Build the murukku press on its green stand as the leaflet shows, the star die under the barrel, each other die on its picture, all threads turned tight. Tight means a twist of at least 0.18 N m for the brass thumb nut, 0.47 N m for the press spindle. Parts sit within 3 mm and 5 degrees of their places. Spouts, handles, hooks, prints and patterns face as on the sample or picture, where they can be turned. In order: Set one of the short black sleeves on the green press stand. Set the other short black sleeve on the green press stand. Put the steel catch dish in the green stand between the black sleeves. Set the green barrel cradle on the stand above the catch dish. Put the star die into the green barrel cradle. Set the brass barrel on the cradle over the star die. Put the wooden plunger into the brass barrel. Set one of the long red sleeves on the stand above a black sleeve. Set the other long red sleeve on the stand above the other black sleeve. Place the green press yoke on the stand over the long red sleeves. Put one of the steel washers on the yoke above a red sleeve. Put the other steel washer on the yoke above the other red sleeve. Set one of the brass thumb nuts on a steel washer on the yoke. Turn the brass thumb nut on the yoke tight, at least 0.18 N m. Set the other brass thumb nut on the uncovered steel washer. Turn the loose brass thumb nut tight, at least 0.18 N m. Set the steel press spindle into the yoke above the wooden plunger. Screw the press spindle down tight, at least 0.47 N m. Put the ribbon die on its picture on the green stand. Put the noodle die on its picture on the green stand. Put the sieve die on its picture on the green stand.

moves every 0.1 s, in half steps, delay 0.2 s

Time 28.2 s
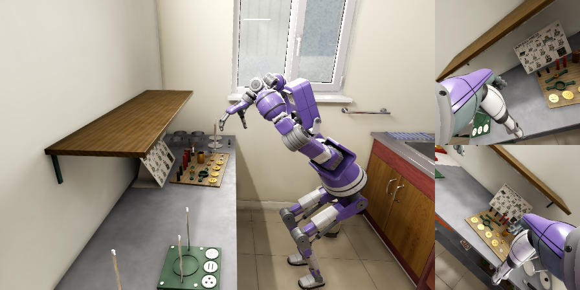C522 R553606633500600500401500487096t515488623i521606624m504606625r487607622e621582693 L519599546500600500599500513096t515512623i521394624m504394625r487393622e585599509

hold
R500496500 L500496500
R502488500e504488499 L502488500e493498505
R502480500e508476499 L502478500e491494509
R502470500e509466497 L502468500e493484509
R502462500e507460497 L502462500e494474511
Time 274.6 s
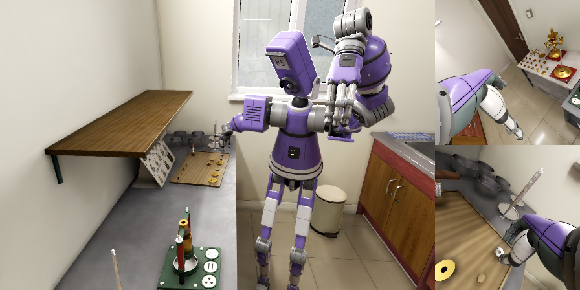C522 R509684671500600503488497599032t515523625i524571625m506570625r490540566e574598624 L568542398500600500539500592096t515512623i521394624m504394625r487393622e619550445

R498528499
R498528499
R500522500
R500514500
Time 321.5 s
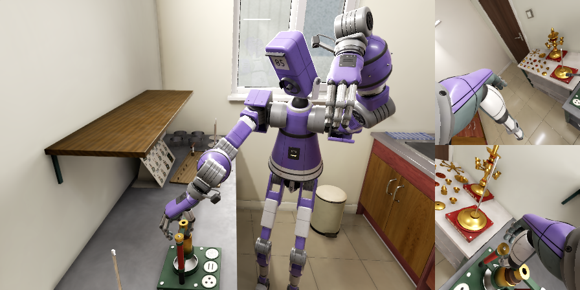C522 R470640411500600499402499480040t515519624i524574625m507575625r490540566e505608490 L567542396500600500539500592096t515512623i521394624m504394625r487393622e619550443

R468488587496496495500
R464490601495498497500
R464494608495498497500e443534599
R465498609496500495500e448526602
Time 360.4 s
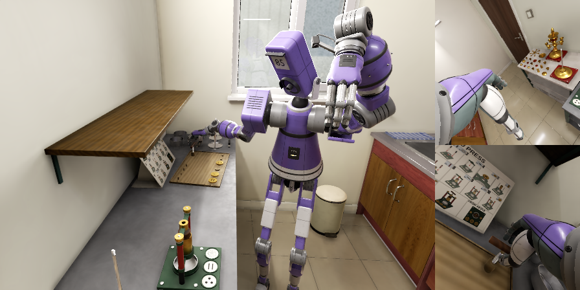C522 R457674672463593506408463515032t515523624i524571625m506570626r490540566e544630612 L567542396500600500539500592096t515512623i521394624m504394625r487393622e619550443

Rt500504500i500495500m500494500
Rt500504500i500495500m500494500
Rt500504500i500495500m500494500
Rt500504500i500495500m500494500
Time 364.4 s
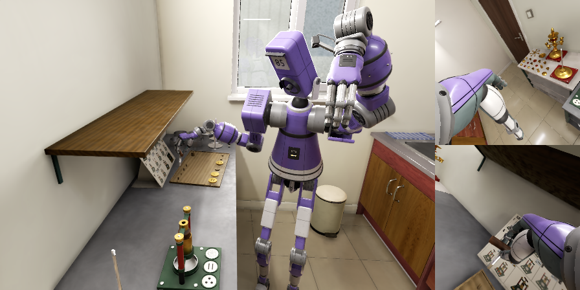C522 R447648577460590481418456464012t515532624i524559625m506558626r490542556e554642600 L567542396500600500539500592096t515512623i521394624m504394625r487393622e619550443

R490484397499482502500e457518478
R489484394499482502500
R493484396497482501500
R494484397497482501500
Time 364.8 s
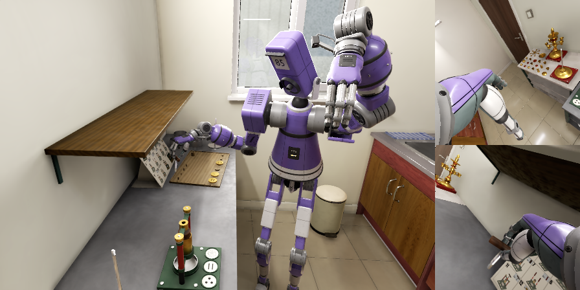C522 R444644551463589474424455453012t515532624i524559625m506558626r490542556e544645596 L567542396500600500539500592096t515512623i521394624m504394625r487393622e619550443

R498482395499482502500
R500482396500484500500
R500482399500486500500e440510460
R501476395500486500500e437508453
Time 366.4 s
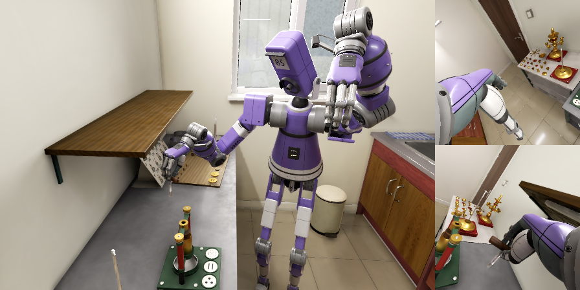C522 R457623461475591466446458427012t515532624i524559625m506558626r490542556e496641551 L567542396500600500539500592096t515512623i521394624m504394625r487393622e619550443

R540484404503488499500
R541488403504488498500
R540492409504488498500
R538494415503488499500
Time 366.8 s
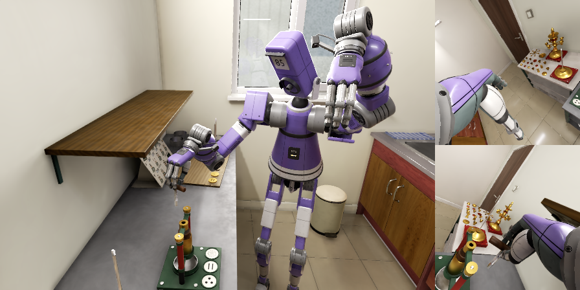C522 R466621440480592467452461421012t515532624i524559625m506558626r490542556e494637532 L567542396500600500539500592096t515512623i521394624m504394625r487393622e619550443

R529500435501492498500
R519504457501496498500
R511504481
R502500497497498501500
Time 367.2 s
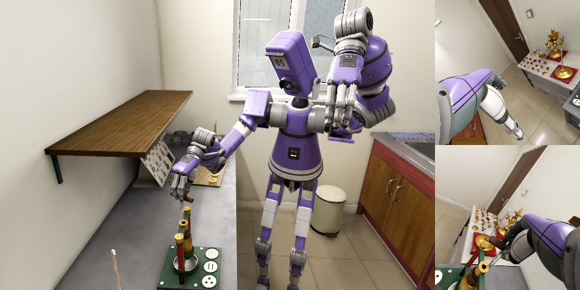C522 R472621427482593468456463418012t515532624i524559625m506558626r490542556e496633520 L567542396500600500539500592096t515512623i521394624m504394625r487393622e619550443

hold
hold
R498510499503500499500
R498520499504500498500
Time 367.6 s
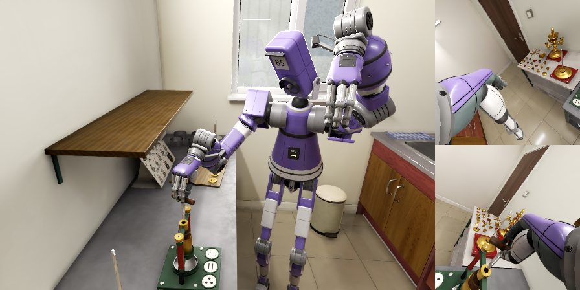C522 R472621428482593467457462418012t515532624i524559625m506558626r490542556e497634520 L567542396500600500539500592096t515512623i521394624m504394625r487393622e619550443

R500522500
R500520500
R500518500
R500518500
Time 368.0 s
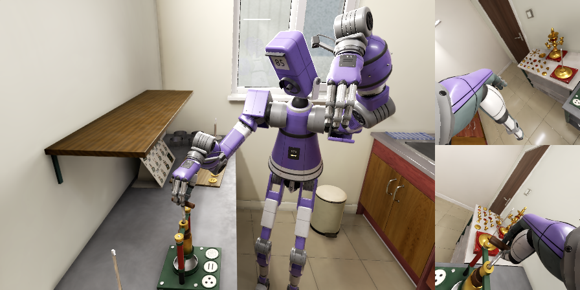C522 R472625427483593468456464418012t515532624i524559625m506558626r490542556e497635521 L567542396500600500539500592096t515512623i521394624m504394625r487393622e619550443

R500516500
R500516500502502501500
R500512500502514501500
R503506499500528500500
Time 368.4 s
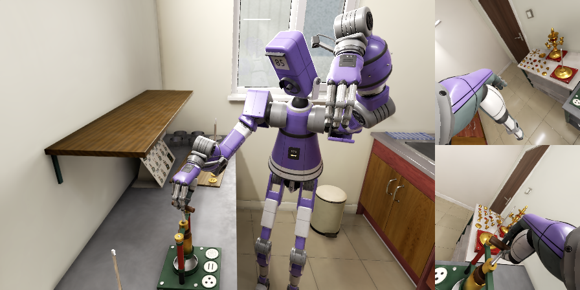C522 R472629427483593469456464418012t515532624i524559625m506558626r490542556e498637523 L567542396500600500539500592096t515512623i521394624m504394625r487393622e619550443

R503500499500534500500
R503498499500536500500
R502500497500538500500
R502500497500538500500t501522492m499490496r500501500
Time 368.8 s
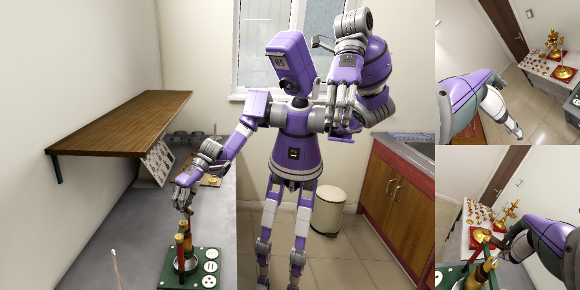C522 R472630428476593474438464430012t515532624i524559625m506558625r490542556e503638518 L567542396500600500539500592096t515512623i521394624m504394625r487393622e619550443

R503498499500532500500
R501498498502528501500
R501500498502518501500
hold
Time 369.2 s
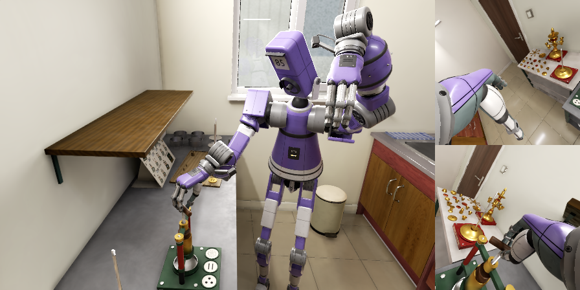C522 R472630427470593481421464450012t514532624i524559625m506558626r490543556e509637511 L567542396500600500539500592096t515512623i521394624m504394625r487393622e619550443

hold
hold
Rt501511497i499495499m500495498
Rt499500500i500499500m500499500
Rt500499500i500501500m500501500
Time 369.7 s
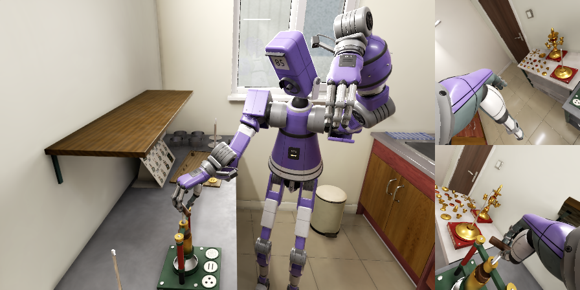C522 R472630427469593482421464450012t514532624i524559625m506559626r490543556e509637510 L567542396500600500539500592096t515512623i521394624m504394625r487393622e619550443

Rt500499500i500502500m500502500
Rt500499500i500503500m500502500
Rt500498500i500503500m500503500
Rt501493499i500508499m500510499r500498504
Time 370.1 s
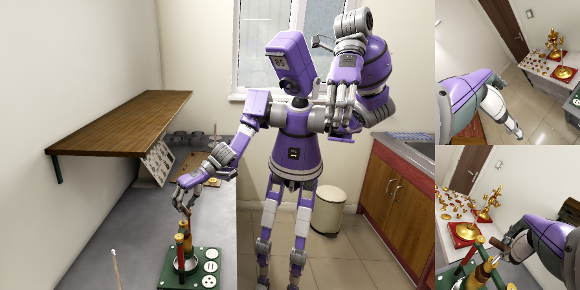C522 R472630427469593482421464450017t514529625i524561626m506561626r490543556e509637510 L567542396500600500539500592096t515512623i521394624m504394625r487393622e619550443

Rt501488500i500513500m500514499r500499505
Rt501485500i500517500m500517499r500499505
Rt500485500i500516500m500515500r500499505
Rt500491500r500499505
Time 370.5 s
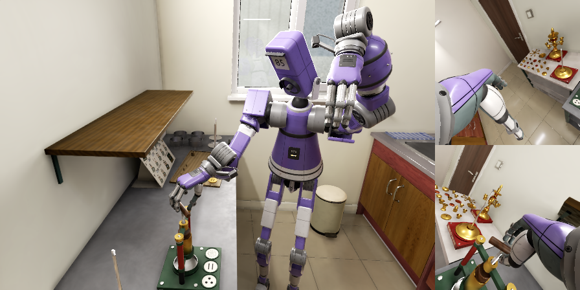C522 R472630427469593482421464450048t515515625i524578625m506579625r490541561e509637510 L567542396500600500539500592096t515512623i521394624m504394625r487393622e619550443

hold
hold
hold
hold
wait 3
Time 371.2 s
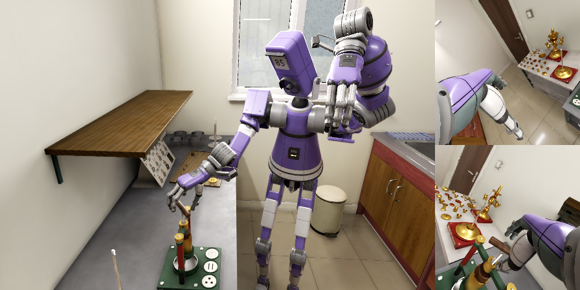C522 R472630427469593482421464450062t515508625i524585625m506585626r490541566e509637510 L567542396500600500539500592096t515512623i521394624m504394625r487393622e619550443

R498500499
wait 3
R503492471499500502500
R502484443496500502500
R487488443
R470498456
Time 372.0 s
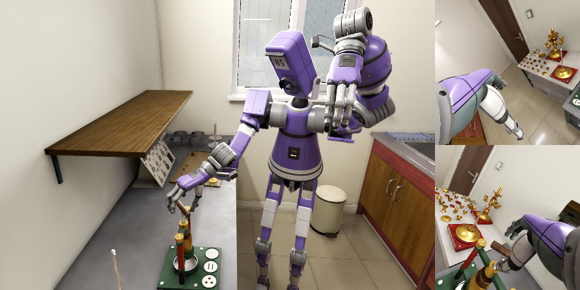C522 R472628419469593480421463451062t515508625i524585625m506585626r490541566e510634505 L567542396500600500539500592096t515512623i521394624m504394625r487393622e619550443

R453500473
R446502490t502504500
R446502512
R453500531t500506500
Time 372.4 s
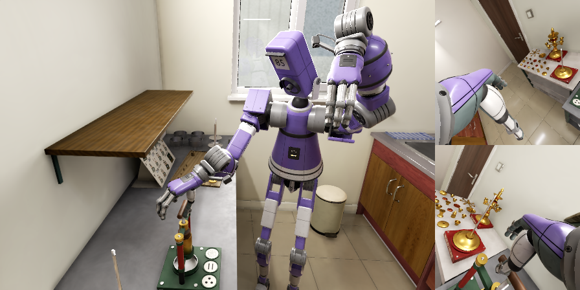C522 R463628415469593481421463451066t515504624i524585625m506585626r490541566e508629501 L567542396500600500539500592096t515512623i521394624m504394625r487393622e619550443

R469500546t499507500
R485502555t496506500
R508502556t495502500e487526544
R529504551502498501500t494498500
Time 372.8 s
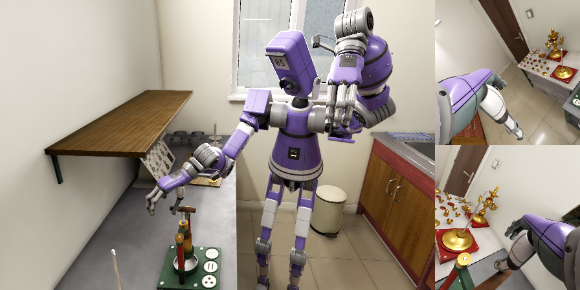C522 R457627424468593480421463451056t519514624i524585625m506585626r490541566e504632508 L567542396500600500539500592096t515512623i521394624m504394625r487393622e619550443

R544506535t494495500
R555506515t495493500
R558504493t497491500
R553502475t500491500
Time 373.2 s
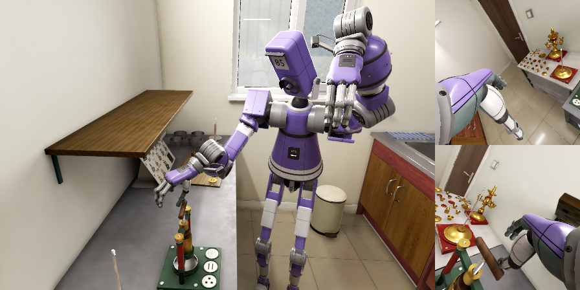C522 R464628430468593480422462451055t512515624i524585625m506585626r490541566e505636513 L567542396500600500539500592096t515512623i521394624m504394625r487393622e618550443

R538502458t502491500
R521502447t504492500
R499502444t506495500
R480500448t508498500
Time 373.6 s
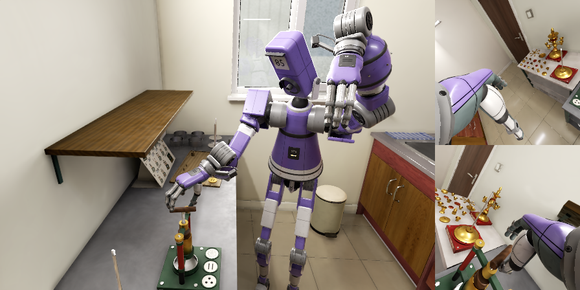C522 R472628423468593480422463450065t509505624i524585625m506585626r490541566e510635507 L567542396500600500539500592096t515512623i521394624m504394625r487393622e619550443

R461500462t508502500
R450500481t507505500
R445500504t504507500
R448500523t502507500
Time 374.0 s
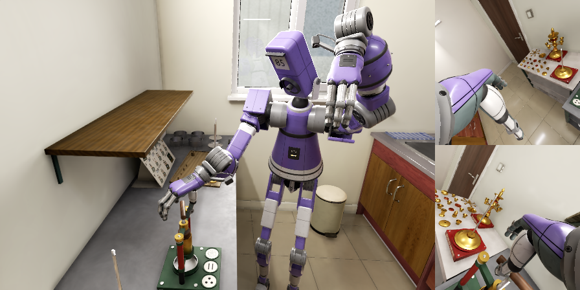C522 R463628415468593480422463450068t518502624i524585625m506585626r490541566e509630502 L567542396500600500539500592096t515512623i521394624m504394625r487393622e619550443

R463500540t499508500
R477500552t496508500
R498500557t493506500e483522544
R518504556t491501500
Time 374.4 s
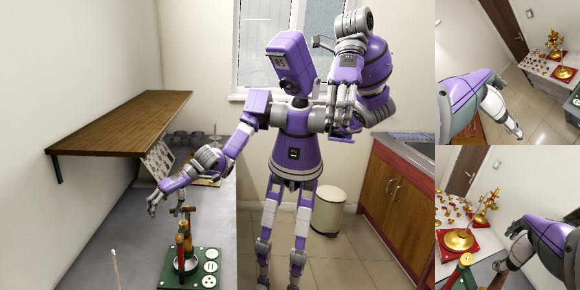C522 R457628423468593480422462451057t522513624i524585625m506585626r490541566e504631507 L567542396500600500539500592096t515512623i521394624m504394625r487393622e619550443

R538506545t492497501
R551506527t493494501
R557506502t495491500
R556506482t498490500
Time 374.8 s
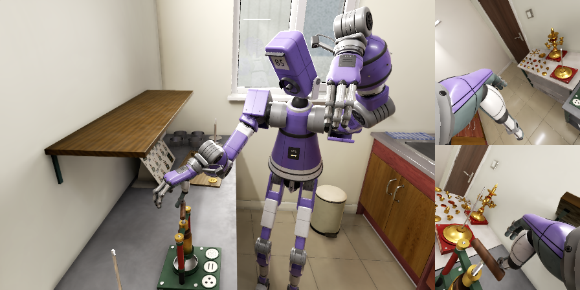C522 R465628430468593480422462451055t512515625i524585625m506585626r490541566e504636514 L567542396500600500539500592096t515512623i521394624m504394625r487393622e618550443

R543504464t501490500
R528502451t503491500
R508500445t505494500
R488502446t507497500
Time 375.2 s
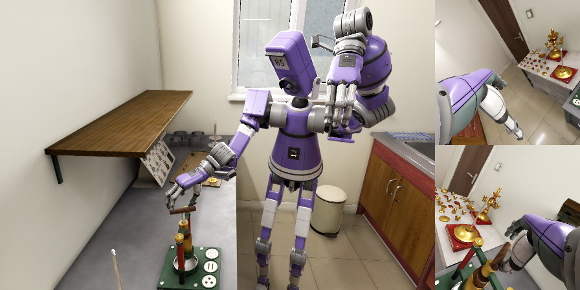C522 R472629424468593480422463450063t508507624i524585625m506585626r490541566e509636508 L567542396500600500539500592096t515512623i521394624m504394625r487393622e618550443

R469502457t509501500
R454500472t508504501
R445500492t506506501
R445500514t504508501
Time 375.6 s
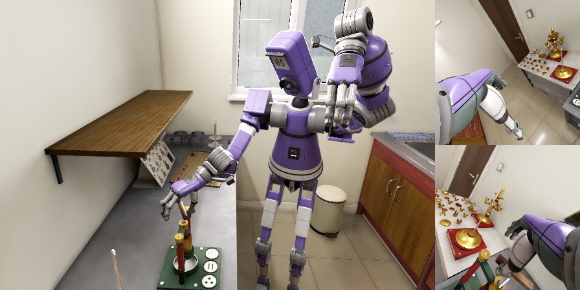C522 R466629415469593481422463450069t515501624i524585625m506585626r490541566e509630502 L567542396500600500539500592096t515512623i521394624m504394625r487393622e619550443

R456500533t501510500
R469500549t498510500e473514540
R488502557t495509500
R509504559t492504500
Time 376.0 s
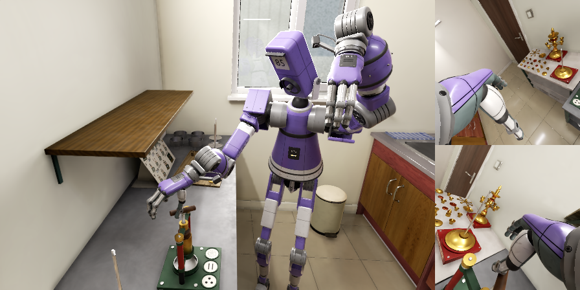C522 R457629422468593480422462451059t523511624i524585625m506585626r490541566e504631507 L567542396500600500539500592096t515512623i521394624m504394625r487393622e619550443

R530504549t491499500
R546506536t492495500
R556506513t494492500
R559506491t497490500
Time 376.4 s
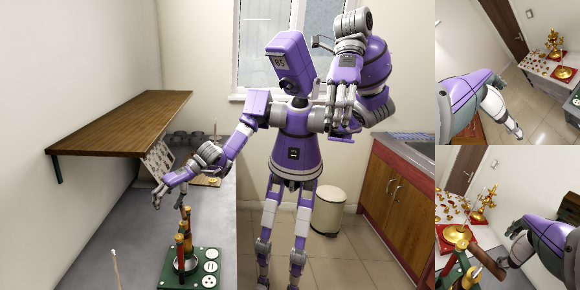C522 R462629430468592480422462451053t515517624i524585625m506585626r490541566e504636514 L567542396500600500539500592096t515512623i521394624m504394625r487393622e618550443

R549504470t499489500
R536504457t502490500
R518504447t504491500
R500502447t507495500
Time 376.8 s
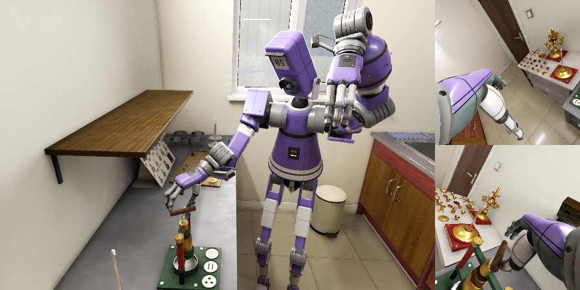C522 R471629425468593480422462450062t508508624i524585625m506585626r490541566e509637509 L567542396500600500539500592096t515512623i521394624m504394625r487393622e618550443

R495500465t508499501
R499500487t508502501
Rt506505501
Rt505506500
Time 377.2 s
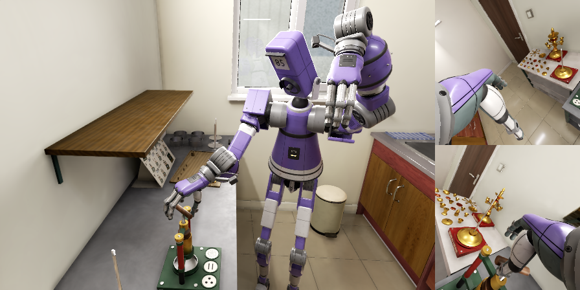C522 R471630418468593480422463450069t513501624i524585625m506585626r490541566e510633504 L567542396500600500539500592096t515512623i521394624m504394625r487393622e619550443

R499500497t505507500
R492500490t504507500
R484498484t504507500
R478498486t503508500
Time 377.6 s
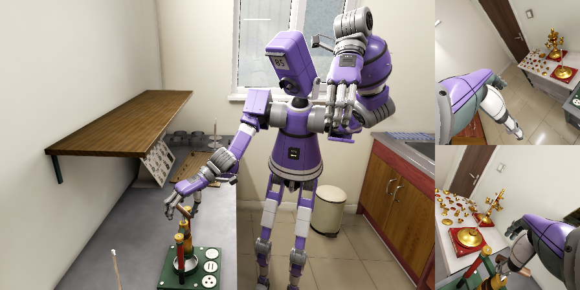C522 R471630417468593480422463450066t515504624i524585625m506585626r490541566e510633504 L567542396500600500539500592096t515512623i521394624m504394625r487393622e619550443

R475498488
R474498492t502508501
R475498495t501508501
R482500498t500508500
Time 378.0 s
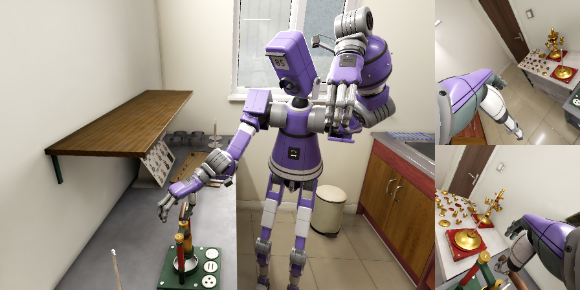C522 R465630414468593480422463450063t518507624i524585625m506585626r490541566e509630502 L567542396500600500539500592096t515512623i521394624m504394625r487393622e619550443

Rt499507500
Rt498506500
R499500502t497504500
hold
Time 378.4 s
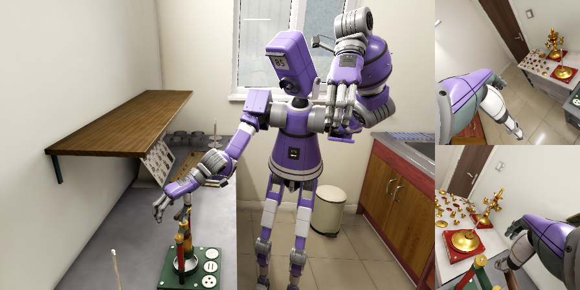C522 R464630414468593480422463450060t518510625i524585625m506585626r490541566e508630502 L567542396500600500539500592096t515512623i521394624m504394625r487393622e619550443

Rt497503500
R491500503t497502500
R479500505t496502500
R474500509t496502499
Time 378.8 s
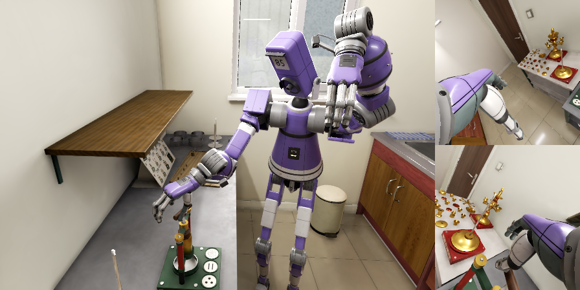C522 R463630414468593480422462451059t517511625i524585625m506585626r490541566e508630502 L567542396500600500539500592096t515512623i521394624m504394625r487393622e619550443

R476500515t496501499
R479500520e483502518
R483500522t496501500e482504519
R490502515
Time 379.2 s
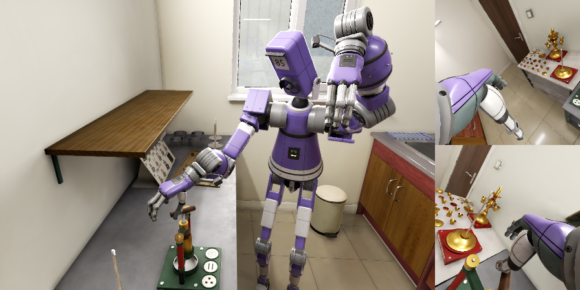C522 R458630417468593480422462451060t516510624i524585625m506585626r490541566e505630505 L567542396500600500539500592096t515512623i521394624m504394625r487393622e619550443

R494502508
Rt496499500
Rt496498500
Rt496497500
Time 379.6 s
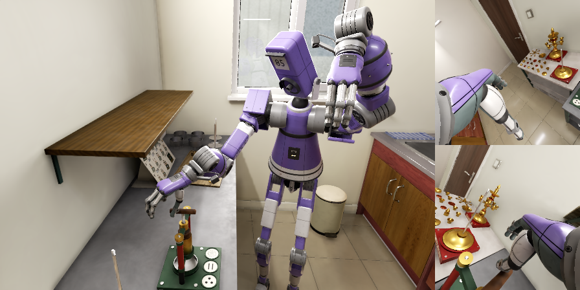C522 R457630419468593480422462451059t515511624i524585625m506585626r490541566e504630506 L567542396500600500539500592096t515512623i521394624m504394625r487393622e619550443

R498502511
R495502521t497497499
R497502527t497496499
R500502529
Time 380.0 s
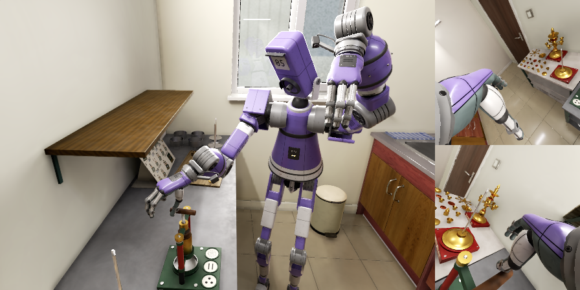C522 R456630421468593480421462451059t515511624i524585625m506585626r490541566e503631508 L567542396500600500539500592096t515512623i521394624m504394625r487393622e618550443

R505502528
R509504526t497495500
R508504517
Rt497491500
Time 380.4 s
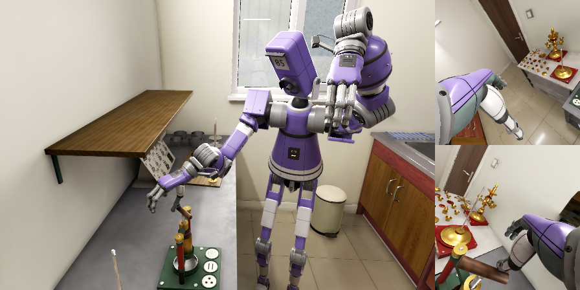C522 R457629426468593480422462451056t515514624i524585625m506585626r490541566e503634512 L567542396500600500539500592096t515512623i521394624m504394625r487393622e618550443

Rt496489499
Rt496488499
R504506505t496487499
R508506510t495486499
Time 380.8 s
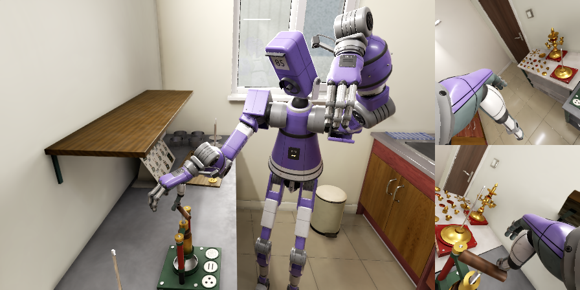C522 R457629427468593480421462451056t516514624i524585625m506585626r490541566e503634512 L567542396500600500539500592096t515512623i521394624m504394625r487393622e618550443

R513506516t495485499
R519506518t495484499
R523506516t495481499
R521508512t495478498
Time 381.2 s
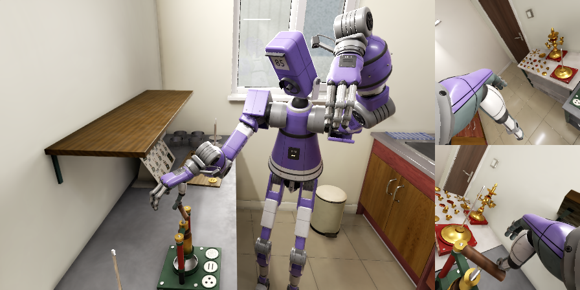C522 R459629429468592480421462451053t516517624i524585625m506585626r490541566e503635513 L567542396500600500539500592096t515512623i521394624m504394625r487393622e618550443

Rt495475498
Rt495472498
Rt495469497
Rt495468496
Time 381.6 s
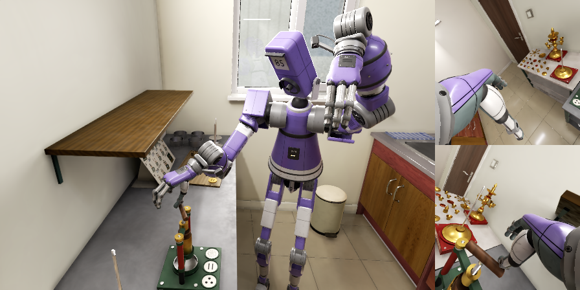C522 R460629430468592480421462451051t515519624i524585625m506585626r490541566e503636514 L567542396500600500539500592096t515512623i521394624m504394625r487393622e618550443

R517510507t495466495
R526512508t496468495
R526512508t497472496
Rt498475496
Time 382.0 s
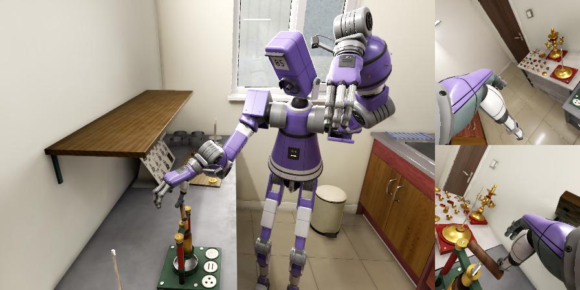C522 R461628430467592479421462452054t514516624i524585625m506585626r490541566e504636514 L567542396500600500539500592096t515512623i521394624m504394625r487393622e618550443

Rt500477497
Rt501479497
Rt502480497
Rt502479498
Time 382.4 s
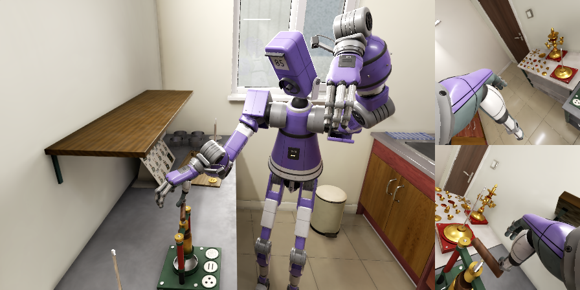C522 R462628431468592480422462451051t514519623i524585625m506585626r490541566e504636514 L567542396500600500539500592096t515512623i521394624m504394625r487393622e618550443

Rt503478499
hold
Rt504479500
hold
Rt504479500
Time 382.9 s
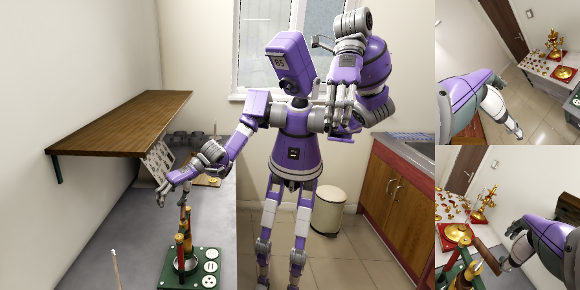C522 R462628431468592480422462451051t515519622i524585625m506585626r490541566e504636514 L567542396500600500539500592096t515512623i521394624m504394625r487393622e618550443

Rt505479500
hold
Rt506479499
hold
hold
Rt506479500
hold
Rt507479500
hold
Rt507479500
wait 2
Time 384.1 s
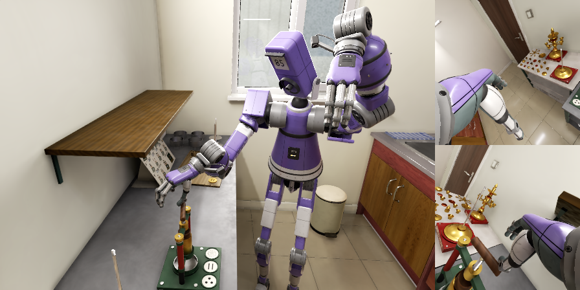C522 R462628431468592480422462451052t516518622i524585625m506585626r490541566e504636514 L567542396500600500539500592096t515512623i521394624m504394625r487393622e618550443

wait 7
Rt506479499
hold
hold
hold
Rt505479500
hold
hold
hold
hold
Rt505479500
